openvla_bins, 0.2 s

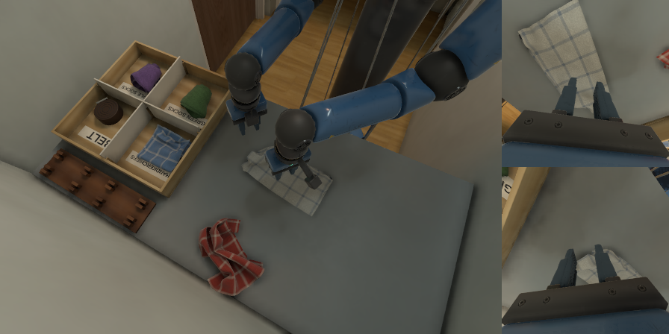R -6 -118 735, 5 37 93, 93 -36 9, 33. L 89 11 677, 3 37 93, -93 35 -11, 31. Base. Camera 731, -4 -37 -93

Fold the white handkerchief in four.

126 134 125 127 118 103 91 139 130 127 127 119 103 84 128 128 128
